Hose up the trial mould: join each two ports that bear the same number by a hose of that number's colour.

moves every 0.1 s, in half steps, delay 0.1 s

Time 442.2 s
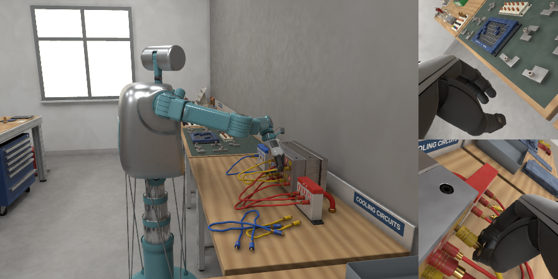C513 R578620602516598506515503401003t515531624i522551626m506549623e528562565 L457598778500600500494500400028t515475624i521432625m504431625e383546763

R505498499500500504500t506545476m499488494
R509496496498500515500
R514494496497500517500
R517492499
R522492499500502500500
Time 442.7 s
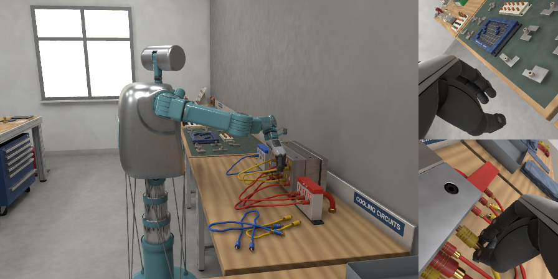C513 R579619602506600505516504401003t514531624i522550626m503548623e529561568 L457598778500600500494500400028t515475624i521432625m504431625e383546763

R528492500
R532492500501502494500t507546475m502488494
R536492503
R538492502502502492500
hold
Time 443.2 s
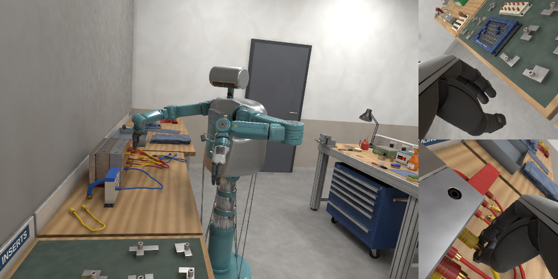C512 R388617686494600495484504599003t514531624i522550626m504548623e440559719 L514596511499600500505501600028t515475624i521432625m504431625e588544526

R479492497497502505500
R494496499499502502500
R504500500500502500500
R504500500e500494504
R502498501500502500500
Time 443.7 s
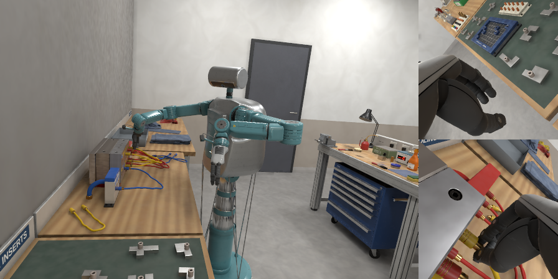C512 R389617686493600495484504599002t514531624i522550625m504548623e440559720 L513596511500600500505500600028t515475624i521432625m504431625e588544526

Rt507543478i495471483m501489494
Rt507547475i495468481m501488493
Rt507544477i495471483m501489494
R500500500t504530488i498488494m500499498
R503492502t502507498i500508500m499513501
